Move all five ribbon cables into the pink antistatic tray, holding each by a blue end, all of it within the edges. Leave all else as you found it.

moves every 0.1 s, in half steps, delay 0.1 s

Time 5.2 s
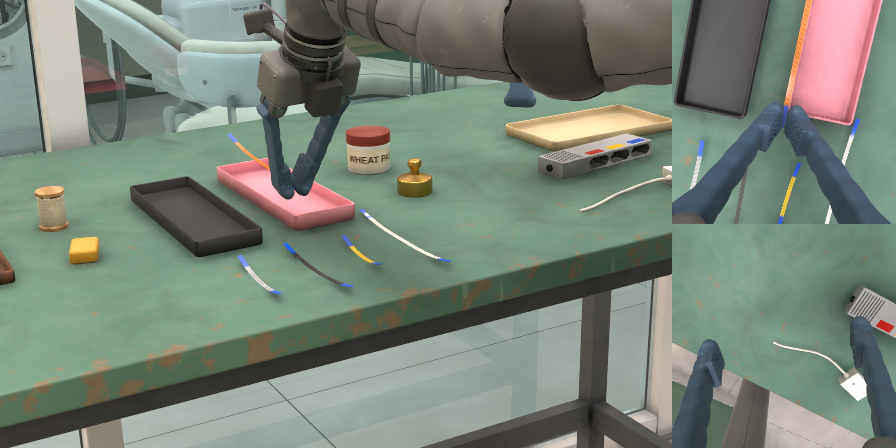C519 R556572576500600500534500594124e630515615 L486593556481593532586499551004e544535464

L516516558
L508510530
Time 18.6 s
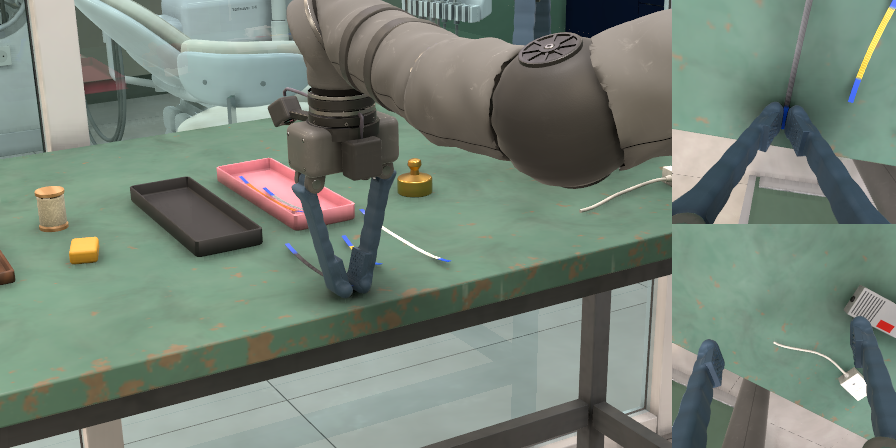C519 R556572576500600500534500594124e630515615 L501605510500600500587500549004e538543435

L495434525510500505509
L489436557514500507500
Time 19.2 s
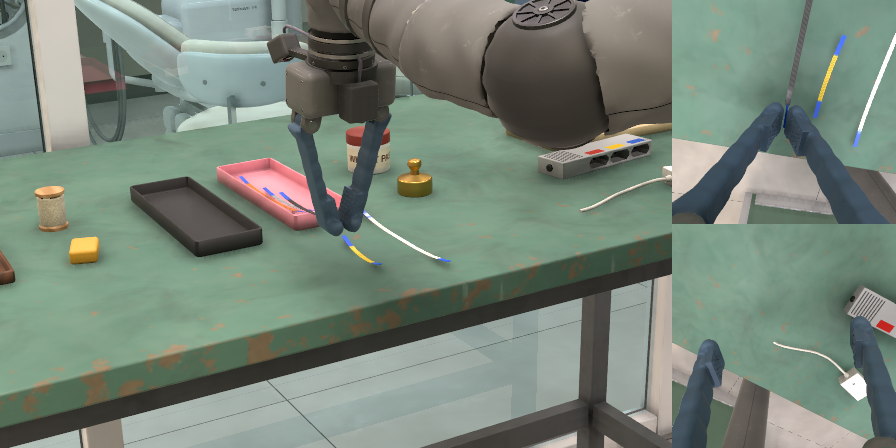C519 R556572576500600500534500594124e630515615 L499592523495599510588500548003e537537441

L478500633523502514500
L478506633523502514500
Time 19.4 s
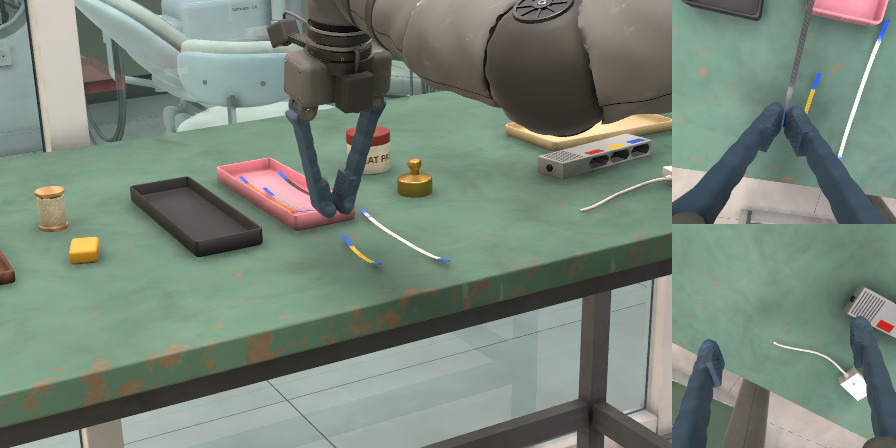C519 R556572576500600500534500594124e630515615 L497591534492598516588499548003e539537449

L478510630523502514500
L481514618522502513500
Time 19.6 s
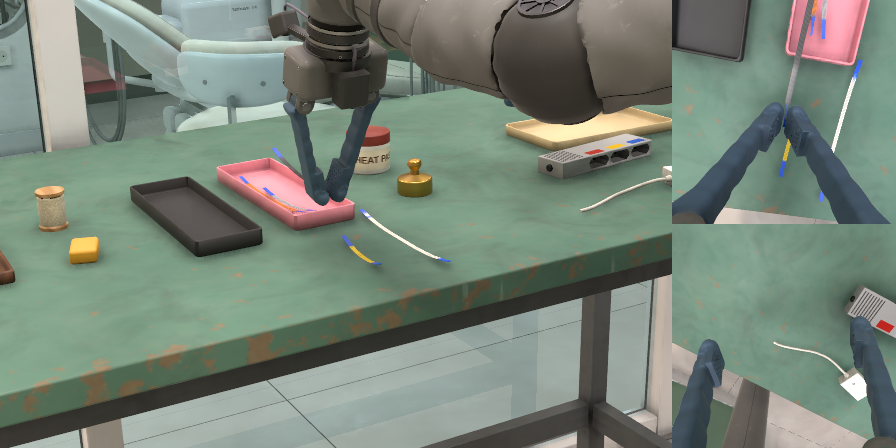C519 R556572576500600500534500594124e630515615 L495591545489597522588499547003e542537457

L483518602518500511500
L486518578
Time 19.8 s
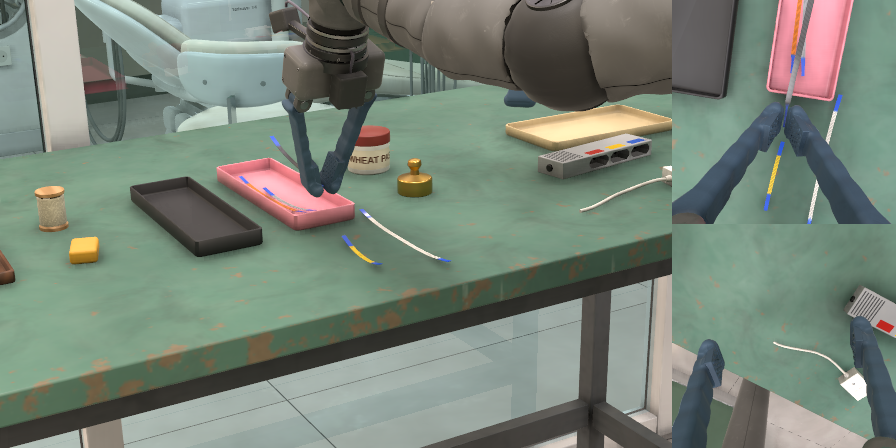C519 R556572576500600500534500594124e630515615 L494592555486595528588499547003e545537465

L489516555
L492510531
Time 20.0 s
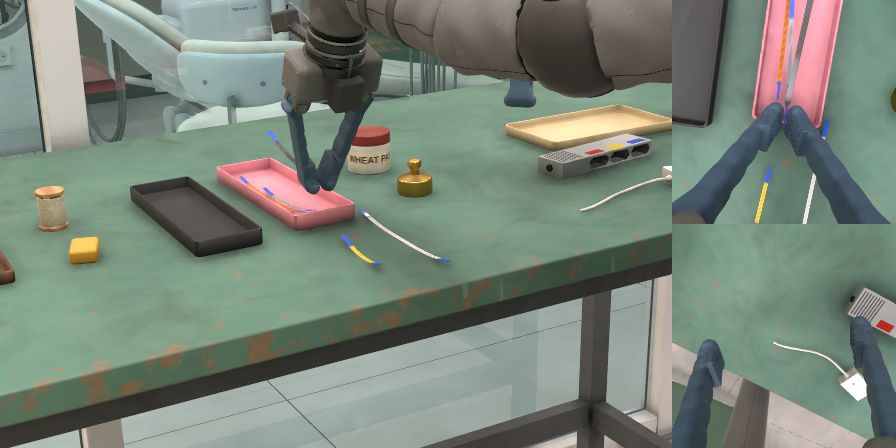C519 R556572576500600500534500594124e630515615 L493594563484593532589499547003e549536472

L496508514
hold
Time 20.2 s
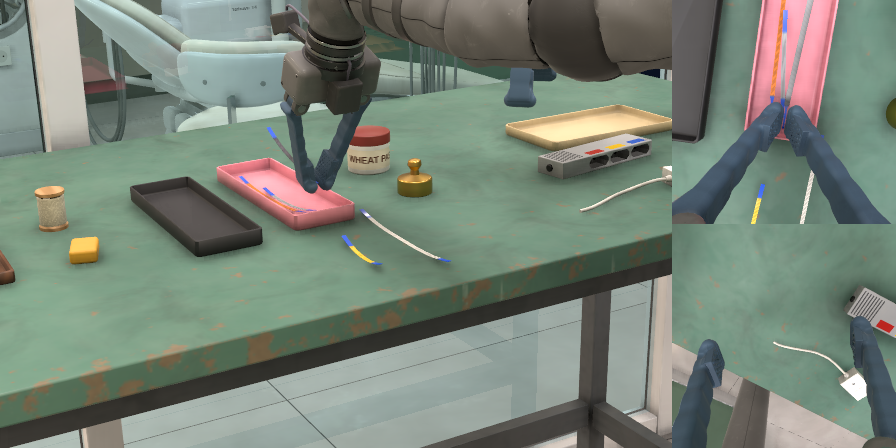C519 R556572576500600500534500594124e630515615 L492595566484593532588499547003e551534477

hold
hold
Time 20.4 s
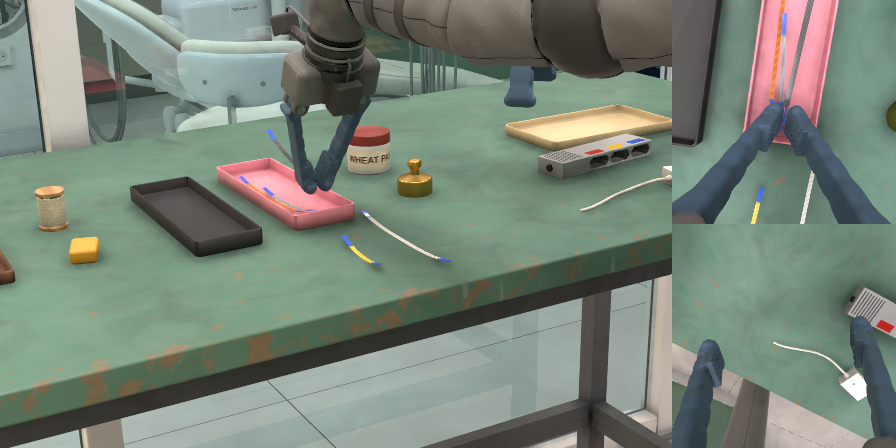C519 R556572576500600500534500594124e630515615 L492595567483593533588500547003e552534478

hold
hold
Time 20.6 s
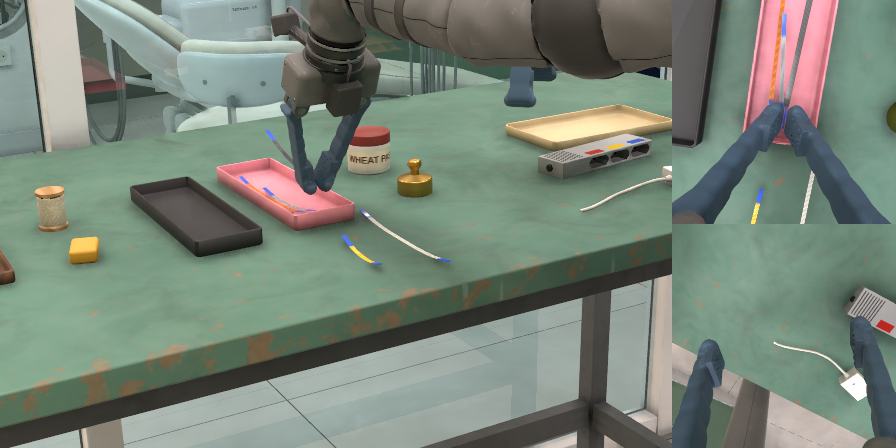C519 R556572576500600500534500594124e630515615 L492595567483593533588500547003e552534478

hold
hold
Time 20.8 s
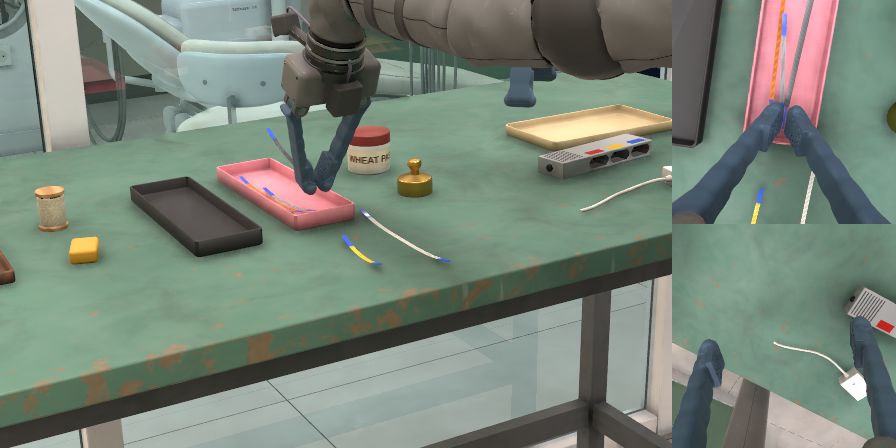C519 R556572576500600500534500594124e630515615 L492595567483593533588500547003e552534478

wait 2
L500506500
L500514500500498500500
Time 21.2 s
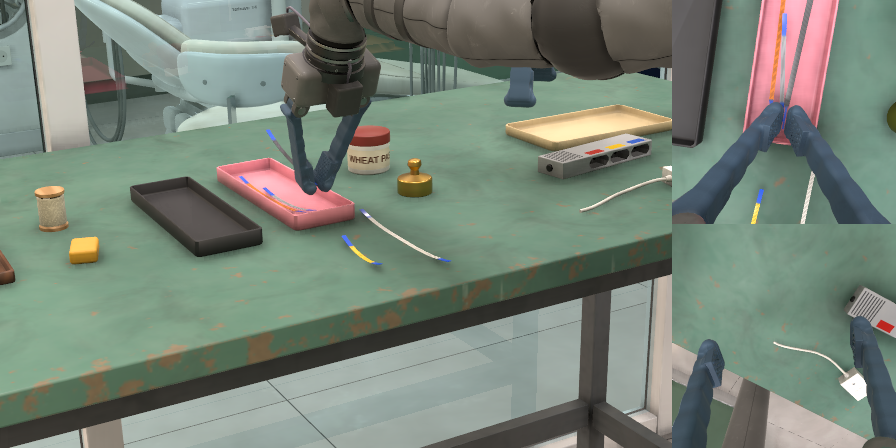C519 R556572576500600500534500594124e630515615 L492595567483593533588500547003e552534477

L500524500500496500500
L500528500500494500500
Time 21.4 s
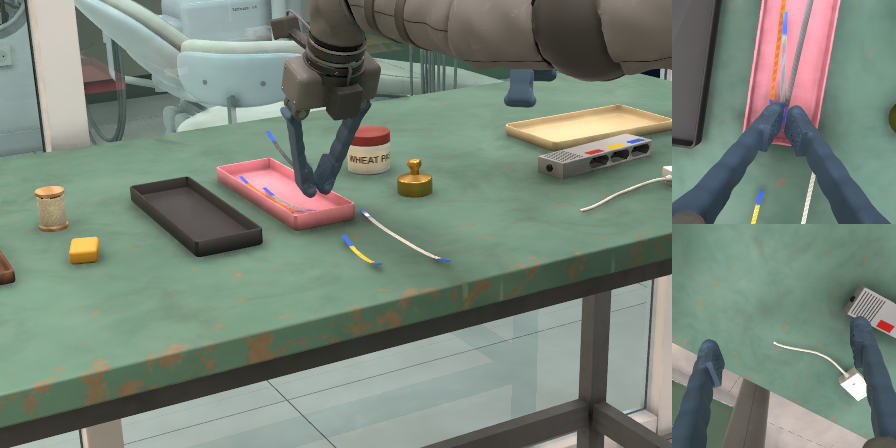C519 R556572576500600500534500594124e630515615 L492597567482593533588500547003e552535478

L500526500
L498518501500496500509
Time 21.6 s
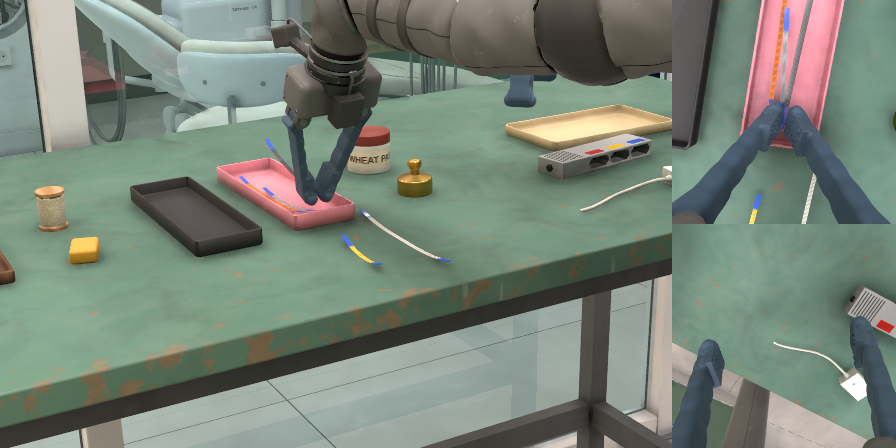C519 R556572576500600500534500594124e630515615 L492599567482593532587500549003e552536478

hold
hold
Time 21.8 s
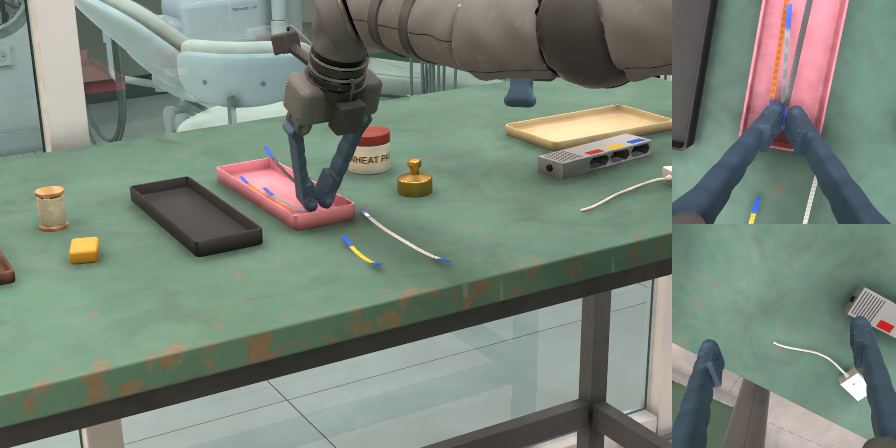C519 R556572576500600500534500594124e630515615 L492601567482593532587500550003e553536478

hold
hold
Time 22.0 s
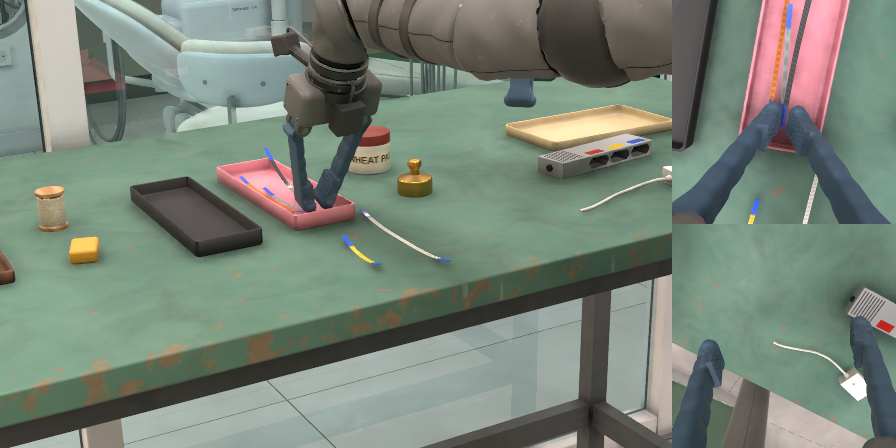C519 R556572576500600500534500594124e630515615 L492601567482593532587500550012e553536479

L500500500
hold
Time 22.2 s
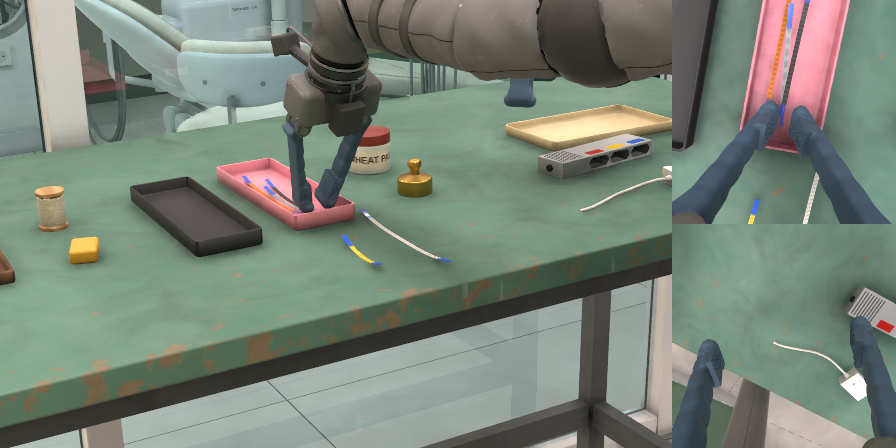C519 R556572576500600500534500594124e630515615 L492601567482593532587500550012e553536479

hold
hold
hold
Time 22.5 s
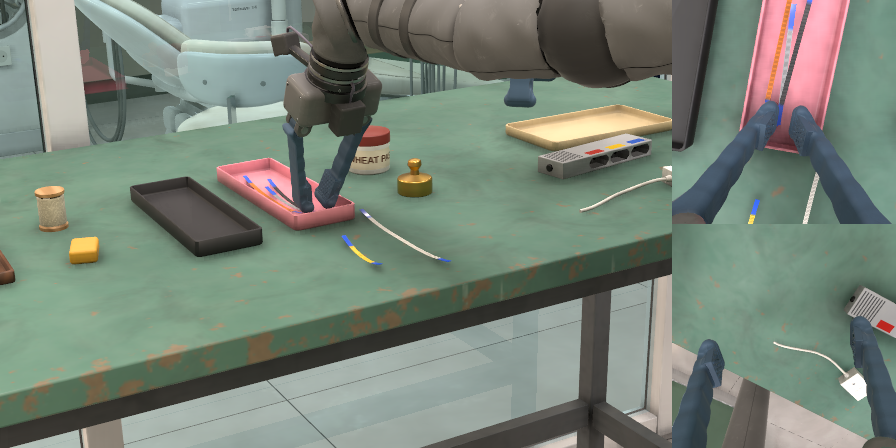C519 R556572576500600500534500594124e630515615 L492601567482593532587500550012e553536479

L500488500
L502476496
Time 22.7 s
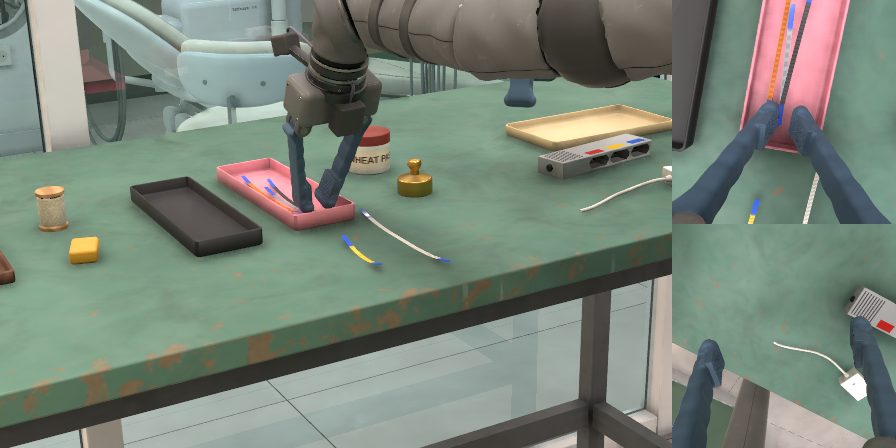C519 R556572576500600500534500594124e630515615 L492601567482593532587500550012e553536479

L507458483499502498500
L514448464495502497513e465492448
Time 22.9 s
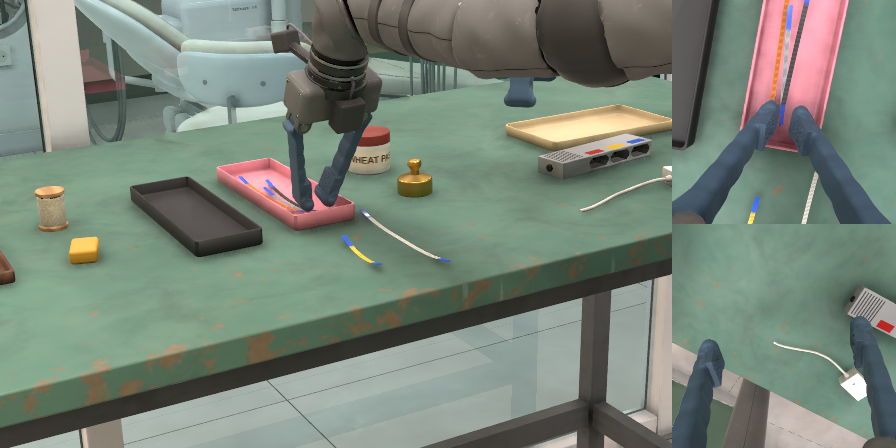C519 R556572576500600500534500594124e630515615 L492599567482593532587500550012e552536478

L526452435486504493500
L539464408480508489500
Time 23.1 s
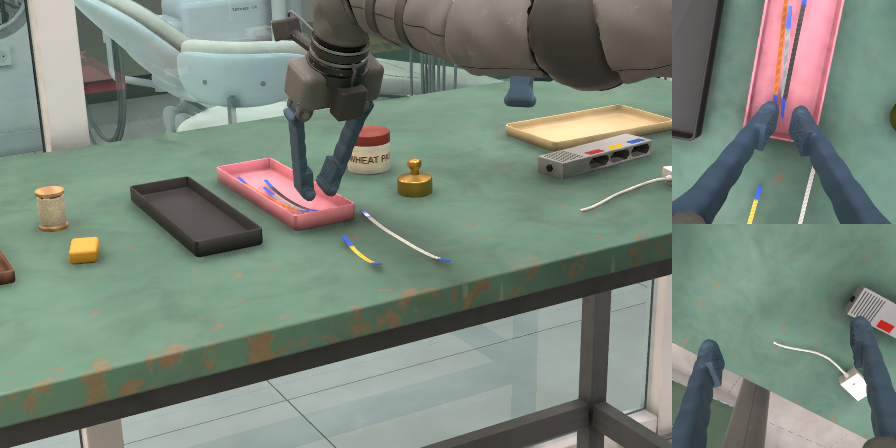C519 R556572576500600500534500594124e630515615 L492595565482593531587500550012e550536474

L546482388473510484500
L548492379469512482500
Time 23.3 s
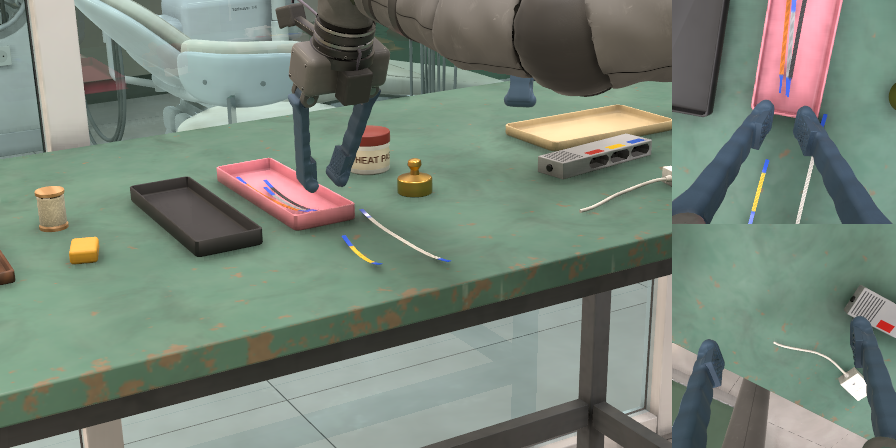C519 R556572576500600500534500594124e630515615 L495591558485595527588501548025e546536467

L550502377466512482500
L551510379467510484500
